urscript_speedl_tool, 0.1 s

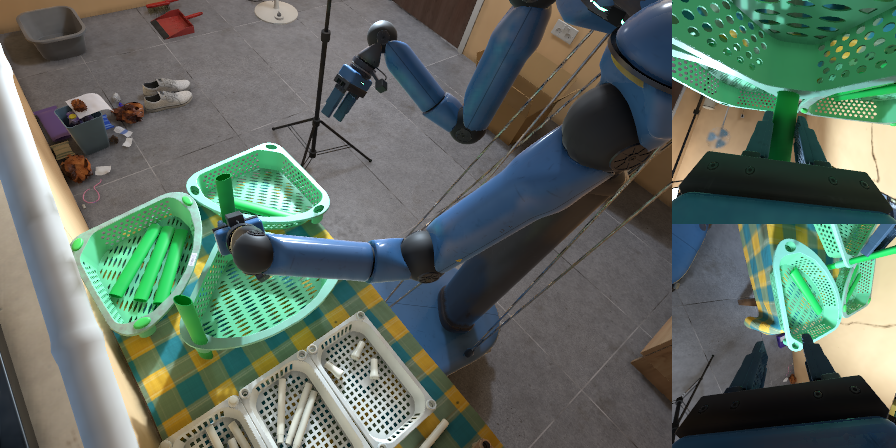R 83 711 874, -45 80 -40, -60 -60 -52, 50. L -142 769 528, -33 64 69, -89 2 -45, 31. Base. Camera 922, 10 81 58, 99 -13 0

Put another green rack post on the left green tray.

speedl(in_tool([0.000, 0.000, 0.000, 0.00, 0.00, 0.00]), a=5) # right
rq_move(120) # right
speedl(in_tool([0.034, 0.004, 0.030, 0.00, 0.00, 0.00]), a=5) # left
rq_move(177) # left
set_base([0.000, 0.000, 0.00])
